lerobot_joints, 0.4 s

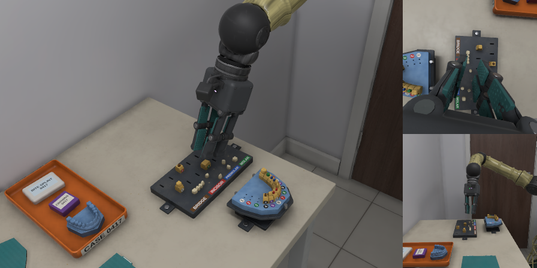R joints 139 53 44 115 -71 -55 12, 721 -252 112, 30 23 -93, 60 -80 0, 21. Torso joints 442. Base. Camera 687 355 635, 6 -77 -63, -100 -3 -6
{"j1.pos": 139.4, "j2.pos": 53.2, "j3.pos": 43.7, "j4.pos": 114.6, "j5.pos": -70.8, "j6.pos": -54.8, "j7.pos": 11.8, "grip.pos": 19, "t1.pos": 442.2, "forward.pos": 0.0, "left.pos": 0.0, "turn_left.pos": 0.0}

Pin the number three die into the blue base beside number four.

{"j1.pos": 133.9, "j2.pos": 55.5, "j3.pos": 45.2, "j4.pos": 110.0, "j5.pos": -66.7, "j6.pos": -54.6, "j7.pos": -8.7, "grip.pos": 19, "t1.pos": 442.3, "forward.pos": 0.0, "left.pos": 0.0, "turn_left.pos": 0.0}
